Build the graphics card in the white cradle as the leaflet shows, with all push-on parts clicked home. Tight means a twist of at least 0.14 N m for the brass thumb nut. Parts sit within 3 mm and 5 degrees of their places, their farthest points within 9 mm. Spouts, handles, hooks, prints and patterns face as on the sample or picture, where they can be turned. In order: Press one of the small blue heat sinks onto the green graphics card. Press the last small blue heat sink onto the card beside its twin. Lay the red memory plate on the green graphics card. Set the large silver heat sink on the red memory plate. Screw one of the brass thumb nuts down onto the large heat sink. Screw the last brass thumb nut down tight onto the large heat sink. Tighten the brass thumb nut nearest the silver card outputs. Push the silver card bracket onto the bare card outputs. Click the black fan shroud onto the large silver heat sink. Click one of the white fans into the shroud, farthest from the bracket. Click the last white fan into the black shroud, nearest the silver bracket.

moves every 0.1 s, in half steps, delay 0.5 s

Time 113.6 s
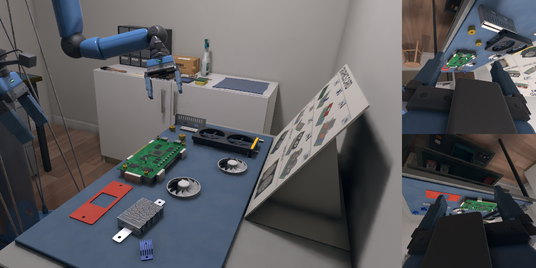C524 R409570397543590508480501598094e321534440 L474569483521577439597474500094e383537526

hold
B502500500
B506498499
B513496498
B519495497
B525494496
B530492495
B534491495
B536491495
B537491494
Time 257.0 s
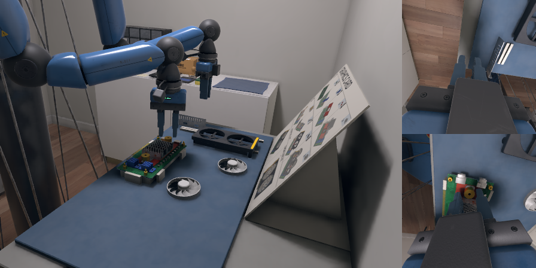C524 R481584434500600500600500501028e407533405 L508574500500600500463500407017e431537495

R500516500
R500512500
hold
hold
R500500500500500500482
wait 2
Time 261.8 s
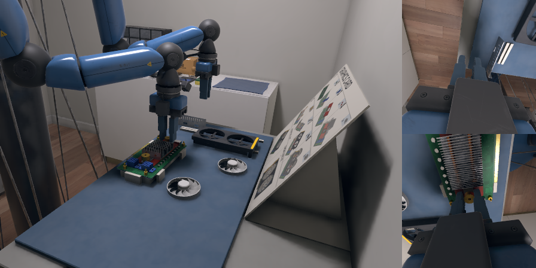C524 R481588434500600499406500534021e407533405 L508574500500600500463500407017e431537495

hold
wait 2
R498500501
R497500503503500500500
hold
hold
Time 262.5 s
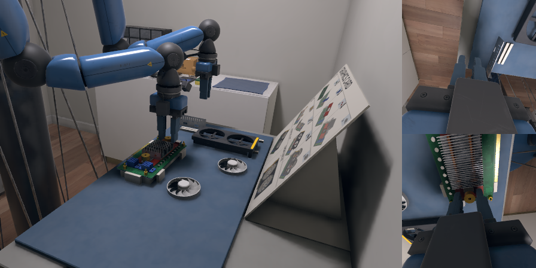C524 R481588434500600499406500534029e407533405 L508574500500600500463500407017e431537495

R502488499 L493506488
R500478497 L483514473
R494470487501494494500 L471522459
R488468473502488490471 L463526450
R481474458503482485500 L462526448
R478482448505476481500 L467522454
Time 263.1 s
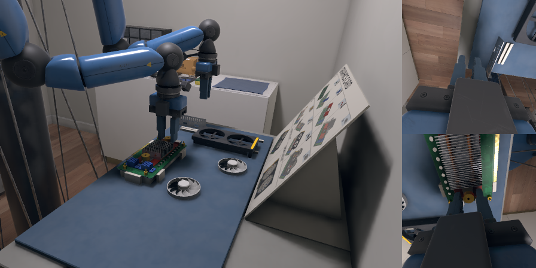C524 R481587434500600501406500534029e407533405 L507575499500600500463500407017e430537495

R475490442505474478500 L476516468
R477496441502474477500 L487510482
R477500441499474477500 L494506492
R478500443501474476500 L499502498
R475500442501474476500
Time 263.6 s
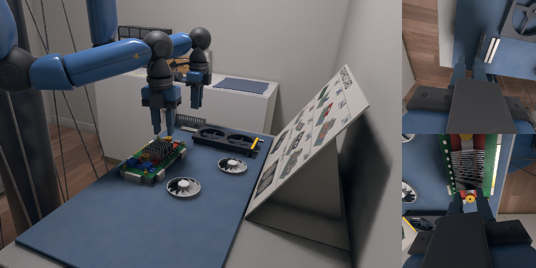C524 R478580427509600503403508524029e400535402 L499581488500600500463500407017e422538495

R474500441498474476500
R475500442495476475500
R475500442495476475500
R477500444495476475500
R479498447495478475500
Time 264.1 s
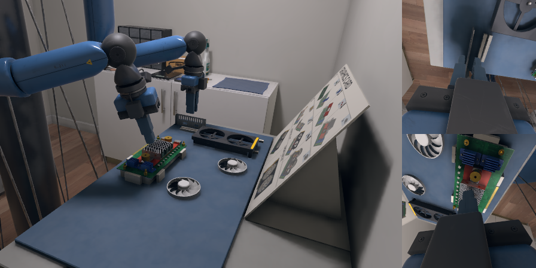C524 R472579411529595510404530499000e378538394 L497583484500600500463500407017e418538495

R481498456495482481500
R485500463494486484500
R490500475495490488500
R492500484498494494500
R498500491
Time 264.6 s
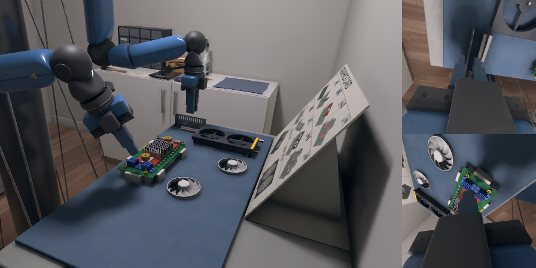C524 R465579395548586516417550477000e359535398 L497583484500600500463500407017e419538495

R500500497499500498500
hold
hold
hold
hold
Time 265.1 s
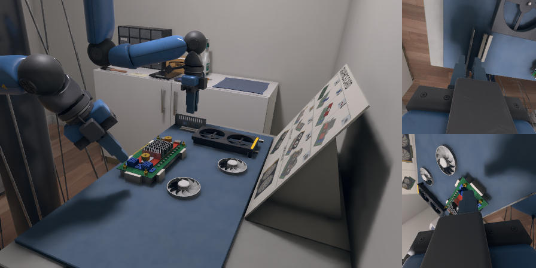C524 R461579387555581519426559467000e354533405 L497583484500600500463500407017e419538495

L500508500
L500516500
L498524501500498500500
L498528501
L497528500
L499528498
L500520500
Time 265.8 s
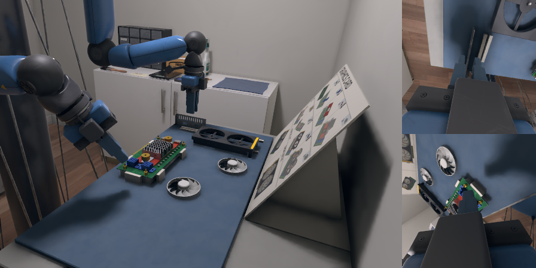C524 R461579387556581519426559467000e354533405 L497584484500600500463500407017e418538495

L500512500
hold
hold
L500500500500500500483
hold
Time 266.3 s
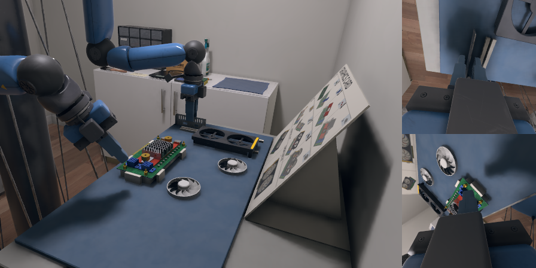C524 R461579387556581519426559467000e354533405 L497591484500600500463500407017e417538495

hold
hold
hold
hold
hold
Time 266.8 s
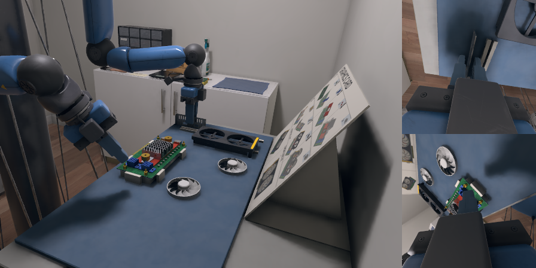C524 R461579387556581519426559467000e354533405 L497593484500600500463500407016e417538495

hold
L498500501
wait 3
R500504500496492498500 L498486501
R500506500492486496500 L498472501
R500508500486480496500 L499458498500502500500
R500510500482476494500 L499450496500506500500
R500512500481472493500 L498462491500518500500
R498514501479470494500 L497480487501528502500
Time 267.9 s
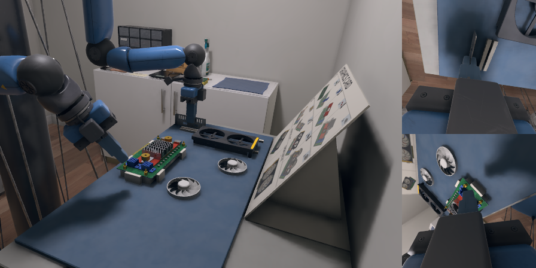C524 R461579387556581519426559467000e354533405 L497593485500600500463500407000e417538495

R500514500479470494500 L497490484501534502500
R500512500481470493500 L497492484500538500500
R500512500481472493500 L494494484498538501500
R500514500479472494500 L494496484498536501500
R500512500479470494500 L496498483500536500500
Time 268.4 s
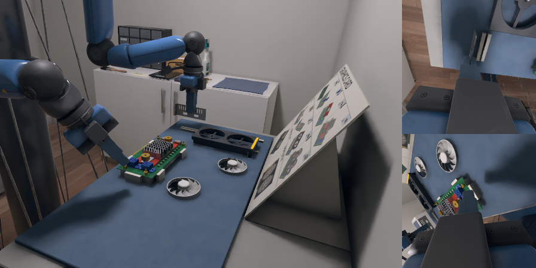C524 R461582387556581519438556445000e354533405 L496583484501600500457500410000e418538495

R499512498478470492500 L496500483500538500500
R499514498478470492500 L496500483499538498500
R498514501481470493500 L494498484499536498500
R500512500481470493500 L494498484500536500500
R500512500479470494500 L494500484500536500500
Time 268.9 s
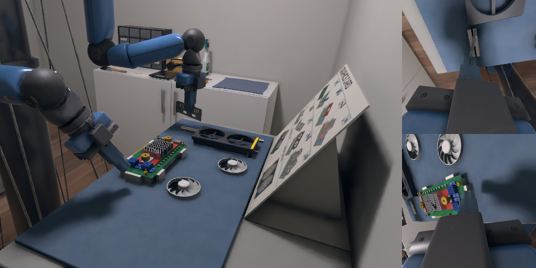C524 R461586387556581519461546420000e354533405 L495581479500600500429500430000e418538495

R500512500479470494500 L496500483500536500500
R500512500481472493500 L496500483500538500500
R500512500481472493500 L494498484500538500500
R498514501479472494500 L494498484500536500500
R500512500482474494500 L494498484500536500500
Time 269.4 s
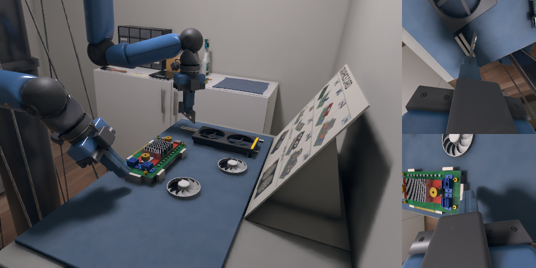C524 R461589387556581519489530405000e355533405 L494581475500600500409500459000e418538496

R500508500485478494500 L496500483500536500500
R500506500489484496500 L496500483500536500500
R498506501492488496500 L494498484500536500500
R500502500496494498500 L494498484498538501500
L496498483498538501500
